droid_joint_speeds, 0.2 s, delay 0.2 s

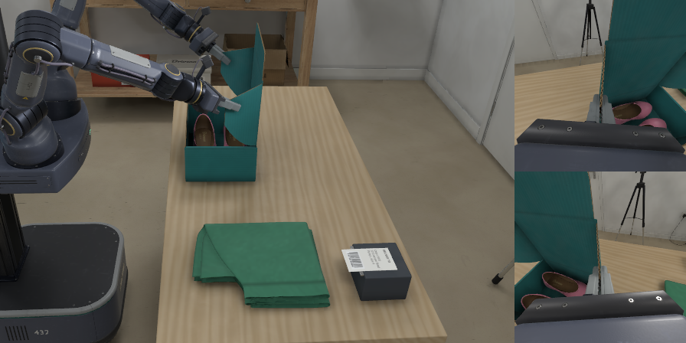R joints 30 27 36 104 67 -2 74, 625 -185 265, 81 34 -48, 39 -92 -1, 2. L joints -3 24 -3 103 82 8 71, 623 161 261, 78 -34 -53, -39 -92 1, 2. Torso joints 409. Base. Camera 521 -1537 926, 11 83 -54, 99 -10 5

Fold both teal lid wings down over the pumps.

[-0.37, 0.09, 0.12, 0.18, 0.02, -1.10, 0.53, 1.00, -0.20, 0.08, 0.36, 0.11, -0.04, -1.12, 0.64, 1.00, -0.005, 0.000, 0.000, 0.00]
